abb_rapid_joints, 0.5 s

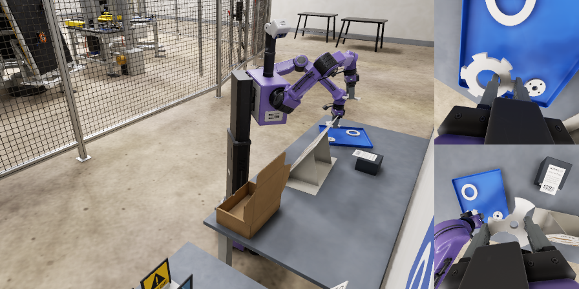R joints 155 29 43 101 -23 -90 92, 498 -169 1122, 19 -8 -98, -35 -94 0, 69. L joints 111 0 48 74 -34 -71 63, 535 -10 852, 0 1 -100, -22 -97 -1, 31. Torso joints 714. Base. Camera -564 -1747 1733, 15 87 -47, 98 -17 0
T_ROB_R: MoveAbsJ [155.0,28.8,42.7,101.0,-22.7,-89.9,92.4], vmax, fine, tool0;
T_ROB_R: g_MoveTo 69.5;
T_ROB_L: MoveAbsJ [110.9,-0.4,47.9,73.9,-34.0,-70.5,62.7], vmax, fine, tool0;
T_ROB_L: g_MoveTo 31.5;
Set_torso [713.9];
Set_base [0.0,0.0,0.0];

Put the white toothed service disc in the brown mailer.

T_ROB_R: MoveAbsJ [155.0,28.7,42.7,101.1,-22.7,-89.8,92.4], vmax, fine, tool0;
T_ROB_R: g_MoveTo 59.4;
T_ROB_L: MoveAbsJ [126.9,13.8,47.9,96.4,-32.5,-71.6,69.5], vmax, fine, tool0;
T_ROB_L: g_MoveTo 21.9;
Set_base [0.3,0.0,0.0];
